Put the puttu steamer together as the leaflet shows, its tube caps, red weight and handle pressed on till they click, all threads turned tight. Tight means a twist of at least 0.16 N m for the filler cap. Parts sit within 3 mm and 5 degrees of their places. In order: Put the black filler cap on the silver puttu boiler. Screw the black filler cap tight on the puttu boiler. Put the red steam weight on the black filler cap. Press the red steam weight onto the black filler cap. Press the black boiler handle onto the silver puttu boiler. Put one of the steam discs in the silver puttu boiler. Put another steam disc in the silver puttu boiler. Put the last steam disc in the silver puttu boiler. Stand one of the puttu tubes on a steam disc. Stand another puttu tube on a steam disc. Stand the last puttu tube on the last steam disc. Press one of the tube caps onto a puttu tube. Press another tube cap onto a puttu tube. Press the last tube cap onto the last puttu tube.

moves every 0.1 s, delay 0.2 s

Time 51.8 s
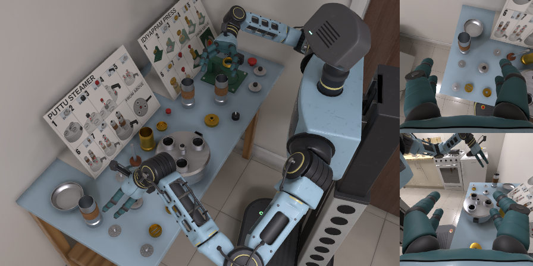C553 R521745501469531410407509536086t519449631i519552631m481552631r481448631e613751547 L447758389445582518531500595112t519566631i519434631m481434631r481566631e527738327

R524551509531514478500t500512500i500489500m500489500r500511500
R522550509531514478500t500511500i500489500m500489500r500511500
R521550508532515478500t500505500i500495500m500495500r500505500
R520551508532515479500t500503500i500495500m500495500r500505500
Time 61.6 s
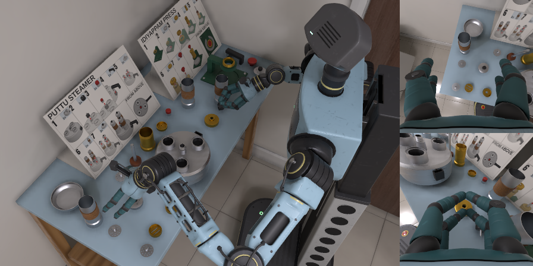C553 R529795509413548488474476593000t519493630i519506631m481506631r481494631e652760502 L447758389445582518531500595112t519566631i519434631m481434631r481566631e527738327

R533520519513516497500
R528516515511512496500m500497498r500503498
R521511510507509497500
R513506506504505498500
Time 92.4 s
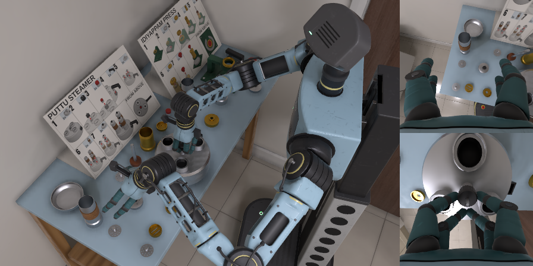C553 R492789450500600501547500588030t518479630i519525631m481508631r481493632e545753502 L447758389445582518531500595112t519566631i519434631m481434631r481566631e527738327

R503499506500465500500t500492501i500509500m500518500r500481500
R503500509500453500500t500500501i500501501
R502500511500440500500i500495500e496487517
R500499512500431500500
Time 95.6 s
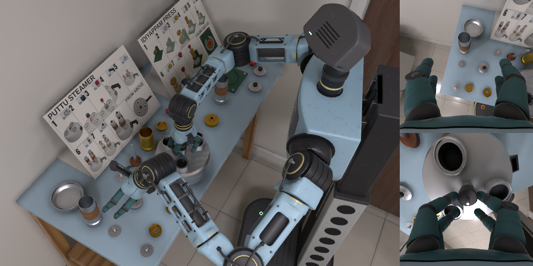C553 R490789449499600500577500563029t518480632i519525631m481521631r481480631e537729510 L447758389445582518531500595112t519566631i519434631m481434631r481566631e527738327

Rm500495500r500506500
Rm500495500r500506500
Rm500495500r500506500
Rm500495500r500506500
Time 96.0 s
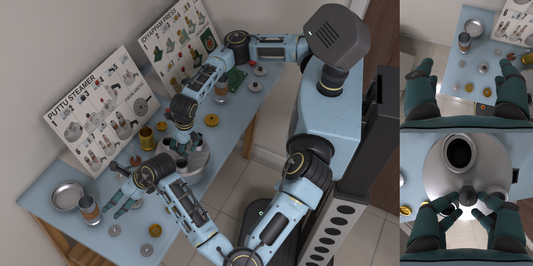C553 R491789449500600500569500573031t518479631i519526631m481516631r481486631e537729510 L447758389445582518531500595112t519566631i519434631m481434631r481566631e527738327

Rt501500500m500495500r500506500
Rm500495500r500506500
Rm500495500
Rm500495500
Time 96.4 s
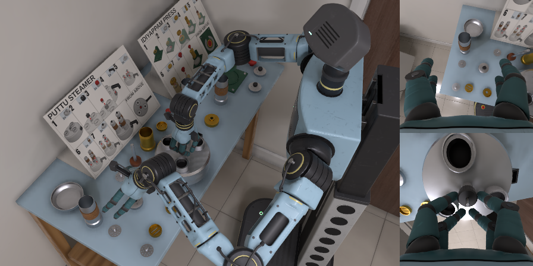C553 R491789449500600500569500573031t519479631i519526631m481510631r481493631e537729510 L447758389445582518531500595112t519566631i519434631m481434631r481566631e527738327

Ri500498500m500498499r500502499
Rt499512496i500482494m500484491r500518490
Rt499522491i500466486m500470480r500531478
Rt500528486i500458477m500463470r500538468
R501499500500501500500t500525488i500462480m500466474r500535472
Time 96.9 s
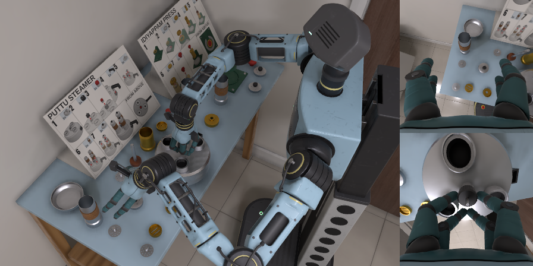C553 R491789449500600500569500573027t519480630i519524631m481507631r481496631e537729510 L447758389445582518531500595112t519566631i519434631m481434631r481566631e527738327

R500498500500508500500t500519492i500470487m500472482r500528481
R498498499500518500500t500513496i500479492m500480489r500521488
R496498498500532500500t500512496i500481493m500482490r500519489
R494499497500544500500t501513495i500478492m500480488r500521487
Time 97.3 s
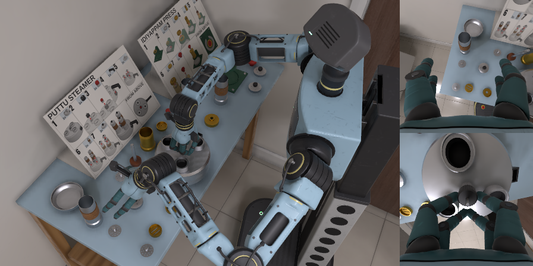C553 R491789449500600500573500568026t518481630i519523631m481506630r481496631e537729510 L447758389445582518531500595112t519566631i519434631m481434631r481566631e527738327

R492499497500558500500t501517493i500474489m500476485r500525483
R490499498500568501500t501519492i499469486m500472482r500529480
R489499500500575501500t500522490i499466483m500469478r500532476e498503490
R489499503500577501500t500524489i499462480m500466475r500535473e499502493
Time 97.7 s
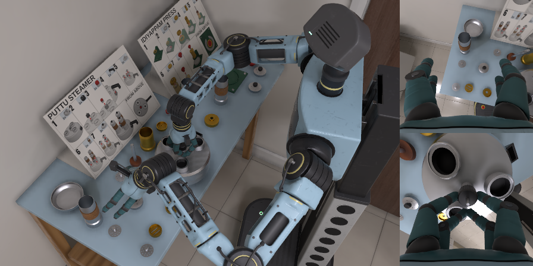C553 R488789448501600500598499520026t519481630i519523631m481506630r481496631e537731507 L447758389445582518531500595112t519566631i519434631m481434631r481566631e527738327

R490499506500579501500t500526487i499459477m500463471r500537469e499502495
R491499508500579500500
R493499509500579500500
R495499511500579500500i499460477
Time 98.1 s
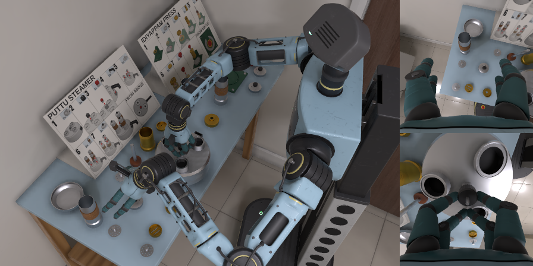C553 R484789449500600500580500440024t519482630i519522631m481506630r481497630e536731506 L447758389445582518531500595112t519566631i519434631m481434631r481566631e527738327

R498498512500579500500
R500498512500580500500e503506505
R503499512500580500500e504507507
R505499511500579500500e504507508
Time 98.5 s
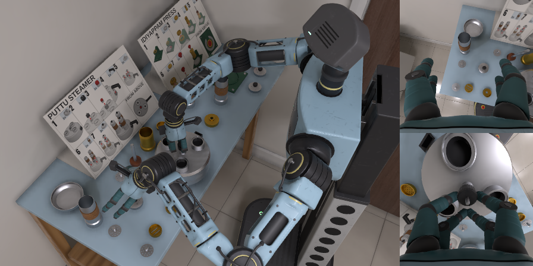C553 R482789453500600500508500400024t519481630i519522631m481506630r481497630e537734507 L447758389445582518531500595112t519566631i519434631m481434631r481566631e527738327

R508498510500579500500e505508509
R510498508500579500500
R511498506500580500500
R513499504500580500500
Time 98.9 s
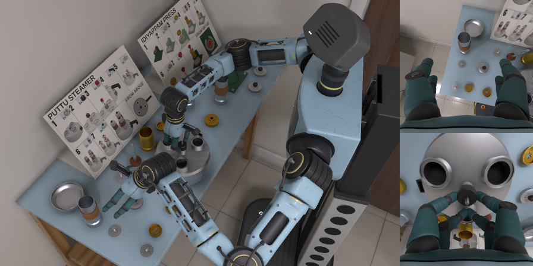C553 R484789457500600500431500428024t519481630i519522631m481506630r481497630e539736510 L447758389445582518531500595112t519566631i519434631m481434631r481566631e527738327

R513499502500580500500
R513499499500579500500
R513498496500579500500e506514499
R512499494499580501500e505514497
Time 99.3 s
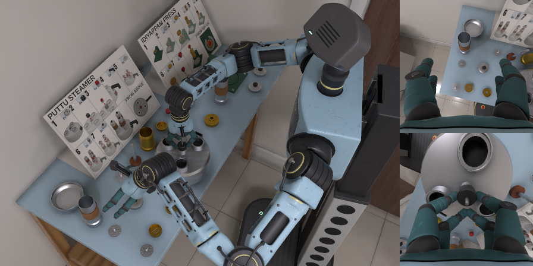C553 R488790458500600501400500504024t519481630i519521630m481506630r481497630e541741512 L447757389445582518531500595112t519566631i519434631m481434631r481566631e527738327

R510499492499580501500
R508499490499580501500
R506498488500580500500
R504499488500579500500
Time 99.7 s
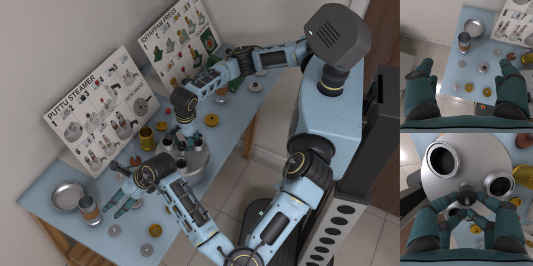C553 R491790456500600500437500578024t519481630i519521631m481506630r481497630e543746511 L447758389445582518531500595112t519566631i519434631m481434631r481566631e527738327

R502499489500573500500e502512483
R500499490500565501500
R499498492500553501500
R498498495500540501500i499461477
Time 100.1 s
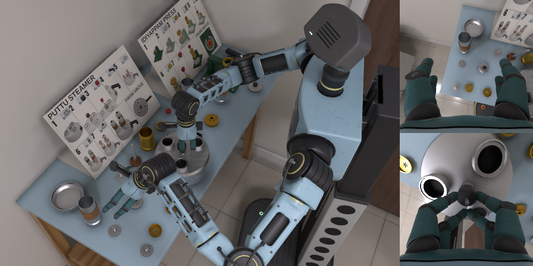C553 R492790452501600500512500599024t519481630i519522631m481506630r481497630e544751505 L447758388445582518531500595112t519566631i519434631m481434631r481566631e527738327

R499498497500526501500i499461477
Ri499461477
Ri499461477
Ri499461477
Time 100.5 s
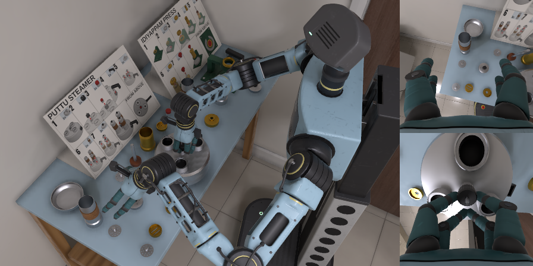C553 R492790450500600500546500589024t519481630i519522631m481506630r481497630e545752502 L447758389445582518531500595112t519566631i519434631m481434631r481566631e527738327

Ri499461477
Ri498461477
Rt500521491i499469485m500470480r500530479
R501498502500499500500t500507498i499489497m500489495r500511495
Rt500499500i500501500m500501500r500499500
R501498502500498500500t500497500i500503500m500503500r500497500
